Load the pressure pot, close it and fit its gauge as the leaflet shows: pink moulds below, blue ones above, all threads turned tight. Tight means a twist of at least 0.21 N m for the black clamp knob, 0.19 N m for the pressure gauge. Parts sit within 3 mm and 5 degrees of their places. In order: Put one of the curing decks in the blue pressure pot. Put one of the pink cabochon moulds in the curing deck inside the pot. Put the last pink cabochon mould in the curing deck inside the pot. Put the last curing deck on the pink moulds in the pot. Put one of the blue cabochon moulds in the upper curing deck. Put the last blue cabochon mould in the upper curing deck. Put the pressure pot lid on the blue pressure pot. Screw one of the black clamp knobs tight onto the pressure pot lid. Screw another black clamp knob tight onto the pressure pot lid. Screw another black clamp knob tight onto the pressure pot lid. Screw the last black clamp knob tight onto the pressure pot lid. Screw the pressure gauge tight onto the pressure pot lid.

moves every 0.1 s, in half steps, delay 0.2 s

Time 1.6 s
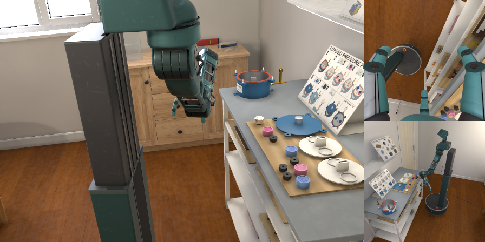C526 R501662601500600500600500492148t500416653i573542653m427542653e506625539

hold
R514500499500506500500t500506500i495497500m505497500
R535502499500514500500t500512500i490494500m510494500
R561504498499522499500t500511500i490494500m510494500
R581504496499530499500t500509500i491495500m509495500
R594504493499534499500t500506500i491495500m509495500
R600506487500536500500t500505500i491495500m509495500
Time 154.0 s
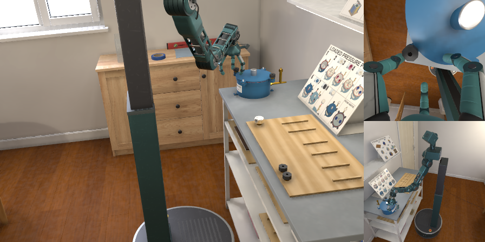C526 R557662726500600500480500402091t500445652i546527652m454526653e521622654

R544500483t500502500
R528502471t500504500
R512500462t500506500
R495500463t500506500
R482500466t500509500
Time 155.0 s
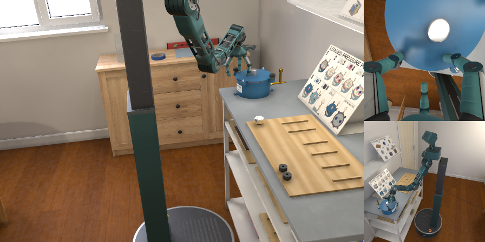C526 R564662718502600501477501403094t500441652i546527652m454526653e522624649

R435500534t500515499
R443502543t500514499
R448502550
R483496504500500497500t500506500i499499500m501499500 B500500500
Rt500500501
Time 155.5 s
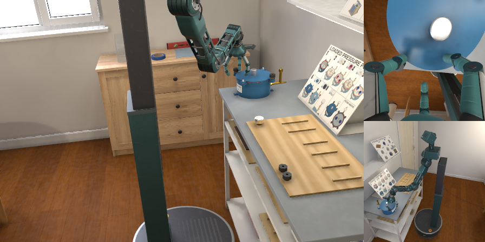C526 R564662721503600500470501405086t500452652i546527652m454526653e521623651

Rt500499501
Rt500498500
R486500504t500497500
R488500505t500496500
R488498505t500496500
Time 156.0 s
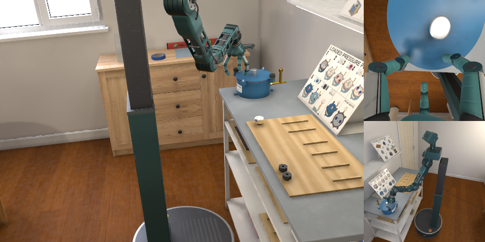C526 R564662721506600499466501406083t500455652i545526652m455526653e520623651

R490498505t500495500
Rt500494500
R495498503t500494500
Rt500493500
R495500503
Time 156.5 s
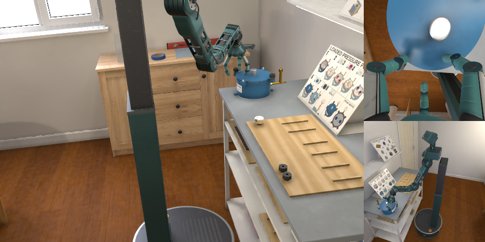C526 R564662720505600499468501405085t500452652i545526652m455526653e521623651

R496494504t500492500i501501500m499501500
R500478503500496503500t500492500
R502466510500494503500t500492500
R500470530501492501500t500494500
R496486544500490503500t500502500
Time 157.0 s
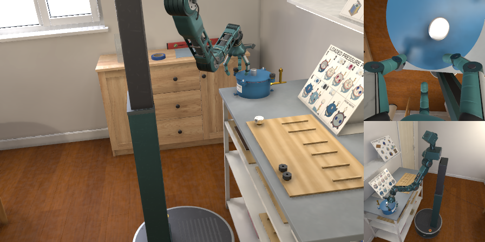C526 R564661720504600499469500405089t500447652i546526652m455526653e522623651

R494494556502490504500t500504500
R492502554502492504500
R493514547502492504500t500502500
R495526533500492503500
R497532516t500501500
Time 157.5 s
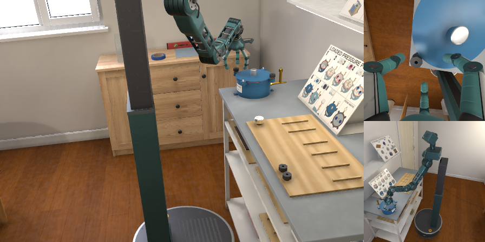C526 R563657731501600500477500403091t500445652i546527652m454526653e525617660

R499530504501498501500
R501518499
R501506499
hold
hold
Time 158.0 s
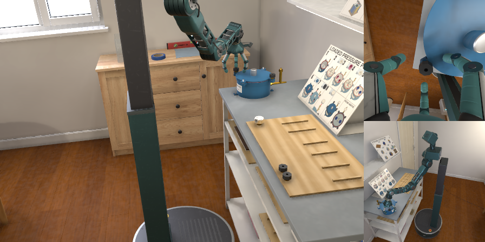C526 R562663736499600500481500402090t500446652i546527652m454526653e526614662

R500500500500464500500t500505500i496498500m504498500
R500500500500430500500t500510500i491495500m509495500
R503498500500412500500t500512500i490494500m510494500
R503500500500412500500t500512500i490494500m510494500
R501498501501412501500t500512500i490494500m511494500
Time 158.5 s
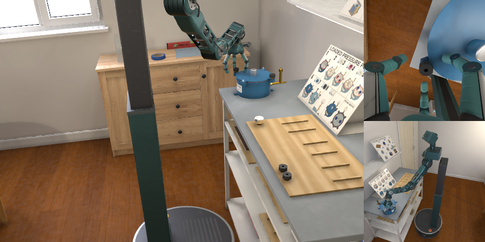C526 R562664736499600500504500400082t500451652i543525652m458525653e528613663

R500498500501414501500t500512500i490494500m511494500
R500498500503424500500t500512500i489494500m511494500
R500500500501434499500t500512500i489494500m511494500
R501500501500444500500t500512500i489494500m511494500
R500498500500466500500t500502500i497499499m502499499
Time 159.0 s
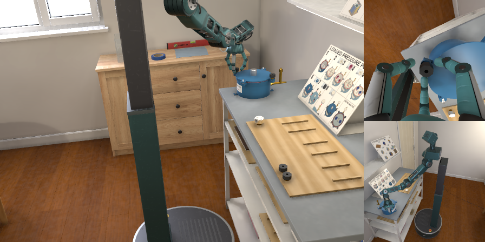C526 R562664736499600500572501430045t500470652i528516653m473515653e537600670

Rt500504498i493496497m508496496
R499500499500498500500t500509495i485492492m516491491
R500500500500506500500t500516492i478487487m523487487
R501498501500526500500i478487487
R500498500500548500500
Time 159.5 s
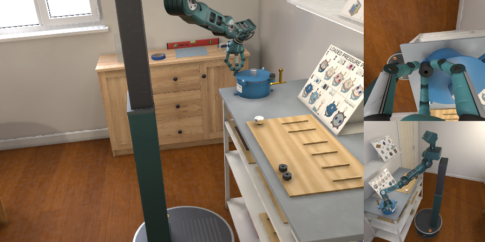C526 R562664735500600500588501452026t500482651i520512652m481511652e541590675

R500498500500560500500
R500498500500574500500
R500498500500588500500
R499498499500596500500
R497498497500598500500
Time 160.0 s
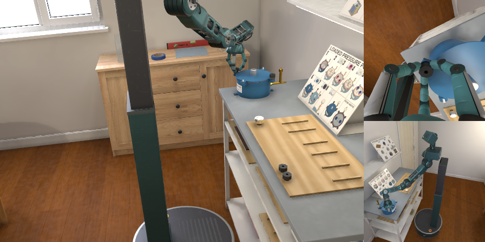C526 R563664736499600500560500420024t500483650i520511652m482511652e535604668

R498498496500598500500
R498498496499596501500
R496498496499566501500
R493498499500530500500
hold
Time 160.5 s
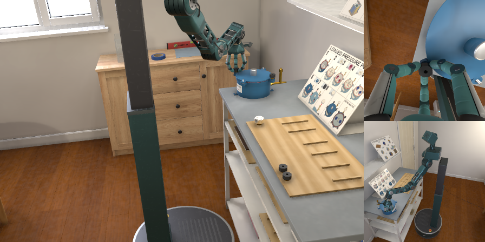C526 R563664736499600500482500402025t500482650i519511651m481511652e526614662

Ri480489489
R497500500500500500500
hold
hold
hold
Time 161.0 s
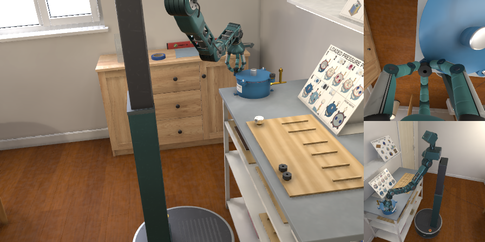C526 R563664735500600501471501404025t500481651i519511651m482511652e525615662

R500500500500500500500
hold
hold
hold
hold
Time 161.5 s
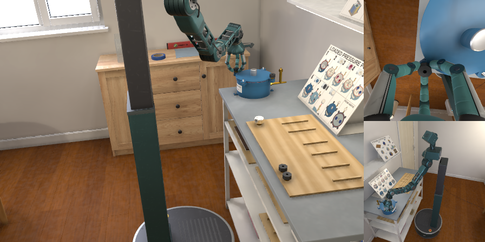C526 R563664735500600502473502404025t500481651i519511651m481511652e525615661

R500500500500500500500
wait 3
Rt500509496i488493494m513492493
Rt500501499i498499499m502498499
Rt500499500i501500500m499500500
Rt500499500i501501500m499501500
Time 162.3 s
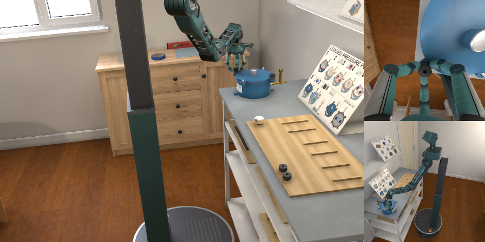C526 R563664735500600502474502404025t500481651i519511651m481511652e525615661

Rt500498500i502501500m499501500
Rt500498500i502501500m499501500
Rt500494500i505503500m495503500
Rt500493501
Rt500494501
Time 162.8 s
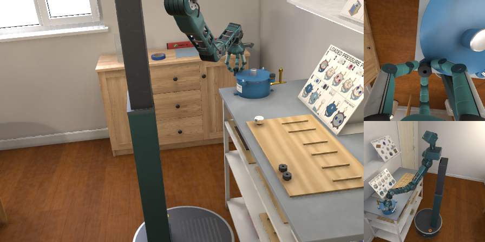C526 R564664736500600502473502404032t500478651i522513652m478512652e525615661

Ri502501501
Rt500498501
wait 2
R497480500499506501500
R493458496496508502500
R496440480
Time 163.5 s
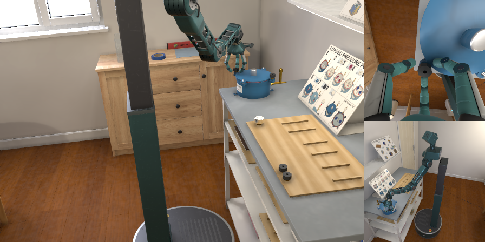C526 R563664735500600501472501404044t500470653i527515653m474515652e525615661

R500440457500504500500
R508456424500506500500
R511476400500510500500
R513494386499512501500
R511504385499514501500
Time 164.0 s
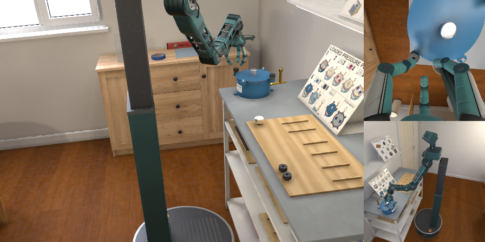C526 R563651725500600501467501406044t500470653i527515653m474515652e525618658

R511510385499516501500
R510514386497518500500
R510514386497520500500
R511514385497522500500
R513512386499526501500
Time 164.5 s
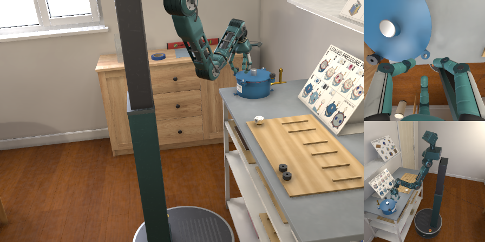C526 R566652695500600501454501411044t500470653i527515653m474515652e520629639

R513512386499528501500
R511512387497528500500
R509514388497530500500
R509512388499530499500
R511512387499530499500
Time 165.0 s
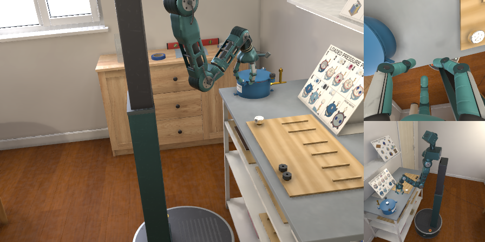C526 R568655665499600501434500425044t500470653i527515653m474515652e512634623

R513512386497530500500
R511512387499530501500
R511512387499528501500
R511512387499528499500
R511512387499528499500
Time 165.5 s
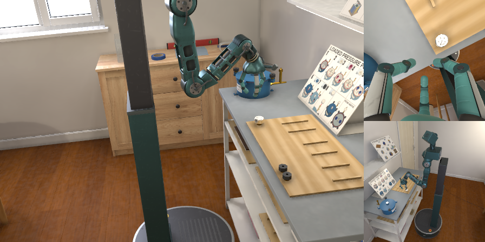C526 R570658636499600501416500446044t500470653i527515653m474515652e503636614

R510512386497528500500
R513512386497526500500
R513512386497526500500
R513512386497526500500
R513512386497526500500
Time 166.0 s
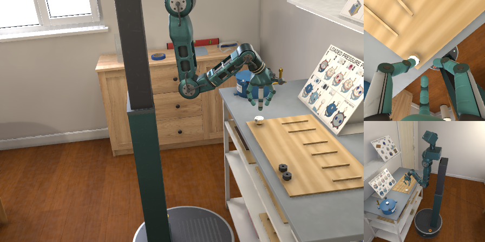C526 R573661606499600501405500468044t500470653i527515653m474515652e500636612

R511512387499526499500
R511512387499524499500
R511512387497524500500
R513510386497522500500
R513510386497520500500
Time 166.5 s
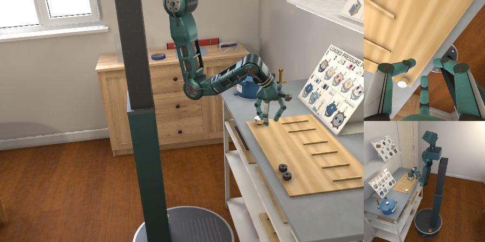C526 R575664576500600501400500490044t500470653i527515653m474515652e506636607

R511510387497520500500
R511512387499520499500
R510514389500516500500
R508514397500514500500
R507514410497512500500
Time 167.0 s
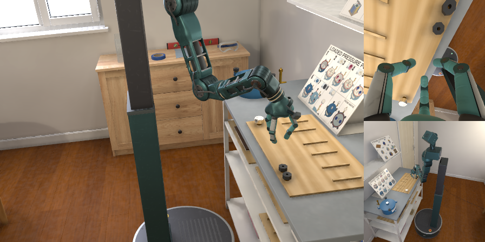C526 R578667547500600501400500509044t500470653i527515653m474515652e516632594

R507518432497510500500
R506520454
R501514477499502499500
hold
R500500500
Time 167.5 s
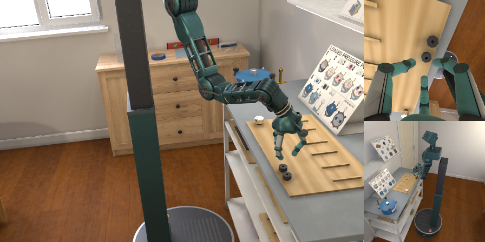C526 R579672528499600501401499517044t500470653i527515653m474515652e521627582

hold
R500502500
R497520500
R494538500500502500500
R493552502
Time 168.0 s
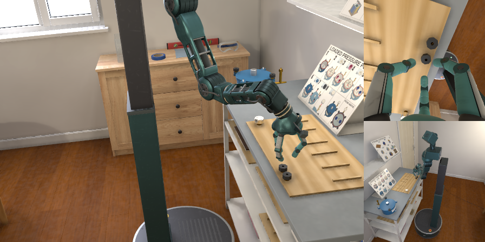C526 R579673527500600500401500517044t500470653i527515653m474515652e521627581

R496554502
R497546500
R500534500
R500518500
hold
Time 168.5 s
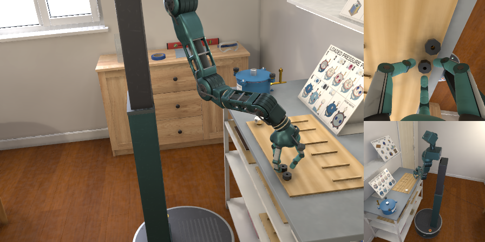C526 R578685528500600500402500518044t500470653i527515653m474515652e520628583

hold
R500500500
Rt500503500i497498500m502499500
Rt500509500i492496500m507496500
Rt500512500i489494500m510494500
Rt500502499i497499499m502499499
Rt500506497i491495496m508496497
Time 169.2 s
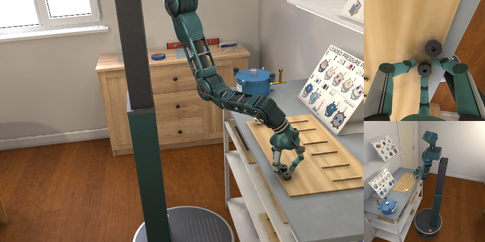C526 R578687528500600500402500518038t500473653i524514653m476514652e520628583

Rt500511495i485491492m513492493
R499496501t500515494i481489490m518489491
R499480504500498500500t500512495i485491492m514492493
R498462511500496500500t500509496i488493494m511494495
R498450533500490500500
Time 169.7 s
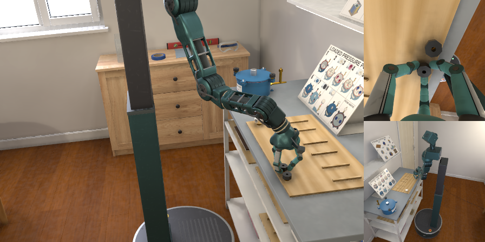C526 R578686528500600500402500518025t500479652i518510652m482511651e520628583

R495448560500482500500
R493454587500474500500t500510496i487493494m512493494
R492464605501468501500t500512495i485492493m514492493
R491476610501464501500t500513494i484490491m516491492
R491482610501462501500t500514494i483490491m517490491
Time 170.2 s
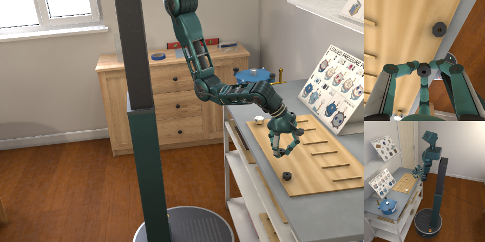C526 R577675539500600499400500506025t500479652i518510652m482511651e517631589

R492486605501460501500
R492486600501460501500
R494488594503460500500
R494488591503460500500
R493488590501460501500
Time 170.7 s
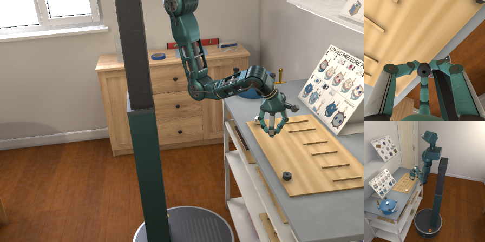C526 R575670567500600499404500472025t500479652i518510652m482510651e510635601

R493488587501460501500
R492490584503460500500t500511495i486492493m514492493
R495490581501460499500t500513494i484490491m516491492
R494490580500460500500t500511495i485492493m514492493
R494488580501460501500t500510496i487493494m512493494
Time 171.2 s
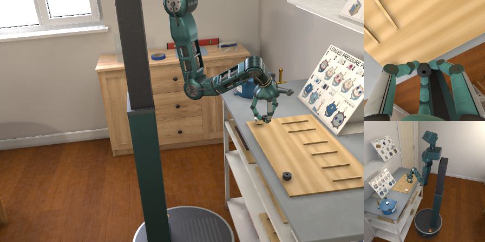C526 R574666590500600500420500439025t500479652i518510652m482510651e506636607

R494488580501462501500
R495488578503462500500t500512495i485491493m514492493
R495490578503460500500t500509496i488493494m511493495
R494488580501460501500t500511495i486492493m513492493
R494488580500460500500t500510496i488493494m511493495
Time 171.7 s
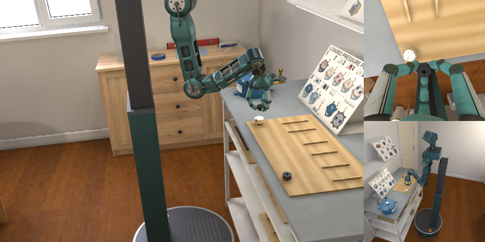C526 R572664611500600499447500415025t500479652i518511652m482510651e506636610

R494488580500460500500t500511495i486492493m513492493
R494488583503460500500t500513494i485491492m515491492
R494488585503460500500t500514494i483490491m517490491
R494488588501462501500t500512494i485491492m515491492
R492488594501462501500t500511495i487492493m513492493
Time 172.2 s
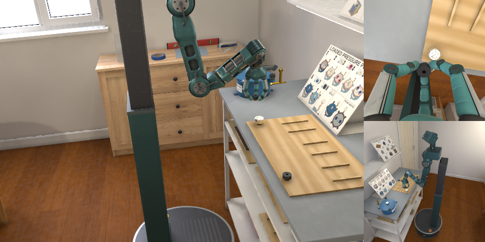C526 R571661632500600499480499402025t500479652i518510652m482511651e510635613

R492486603501462501500t500512494i485491492m515491492
R491484610500460500500t500514494i483490491m517490491
R491484612500462500500
R491484612503462500500
R493484611503462500500
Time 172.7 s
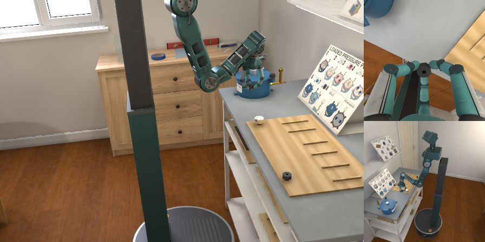C526 R570657657500600499516499401025t500479652i518510652m482510651e519633621

R493486608503462500500
R491490601501464501500
R493494590501466501500
R494500570501474501500
R495508551503482500500
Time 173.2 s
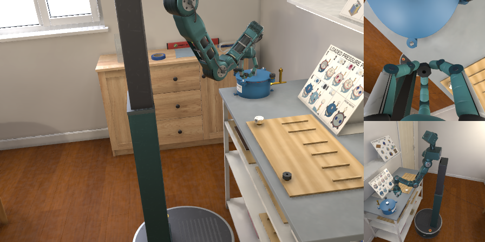C526 R568654686500600499548499412025t500479652i518510652m482510651e529627636

R497508527501490499500t500509496i489493495m511493495
hold
hold
Ri488493494
R500502500
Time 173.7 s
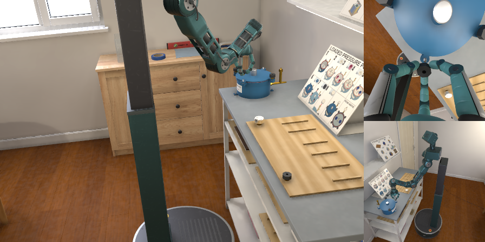C526 R567655697500600499560500420026t500479652i518511652m482511652e532623643

R501518501
R504532501
R504530501
R503516500
R500510500
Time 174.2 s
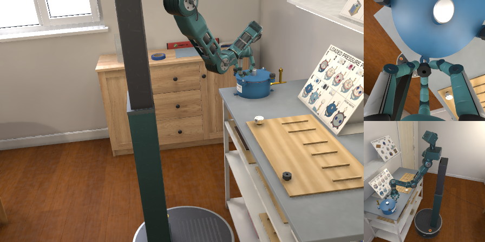C526 R567658697500600500560500420026t500479652i518511652m482511652e531623643

R500510500
R500510500
R500510500500506500500
R500508500500542500500
R500504500500582500500
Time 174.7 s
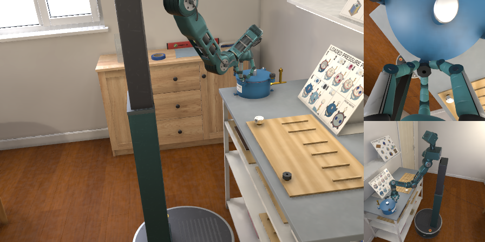C526 R568662697500600500560500420026t500479652i518511652m482511652e531624642

R500502500500604500500t500511495i487492493m514492493
R500502500501608499500t500512494i485491492m515491491
R499502501501608499500t500514494i483490491m517490491
R499500501501600499500m517490491
R500500503501564499500
